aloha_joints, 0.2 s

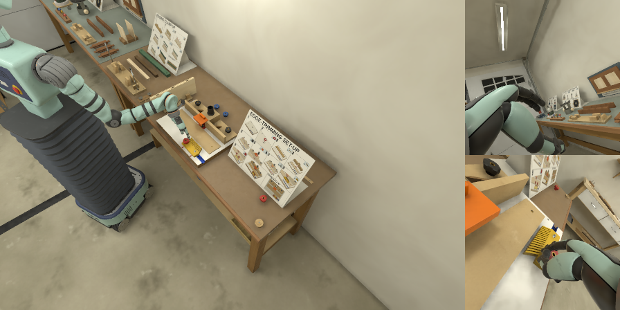R joints 9 15 39 82 16 -115 118, 283 -581 74, 6 12 -99, -50 -86 -13, 0, tips 27 65 79, 24 91 102, 5 34 54. L joints -30 18 46 105 102 -23 -35, 253 618 252, 78 14 -61, -46 -54 -71, 60, tips 12 -3 104, 18 -76 105, 4 -76 105. Torso joints 407. Base. Camera -479 -1295 1182, 54 28 -80, 46 -89 0
[-0.518, 0.309, 0.800, 1.841, 1.780, -0.407, -0.611, 0.75, 0.012, -0.003, 0.104, 0.018, -0.076, 0.105, 0.004, -0.076, 0.105, 0.156, 0.268, 0.680, 1.434, 0.277, -2.009, 2.058, 0.00, 0.027, 0.065, 0.079, 0.024, 0.091, 0.102, 0.005, 0.034, 0.054, 0.407, 0.000, 0.000, 0.000]

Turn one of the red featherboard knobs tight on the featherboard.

[-0.518, 0.308, 0.801, 1.842, 1.782, -0.408, -0.612, 0.75, 0.013, -0.003, 0.104, 0.018, -0.076, 0.105, 0.003, -0.077, 0.105, 0.121, 0.275, 0.698, 1.457, 0.292, -1.995, 2.031, 0.01, 0.027, 0.065, 0.080, 0.024, 0.092, 0.102, 0.005, 0.033, 0.054, 0.407, 0.000, 0.000, 0.000]
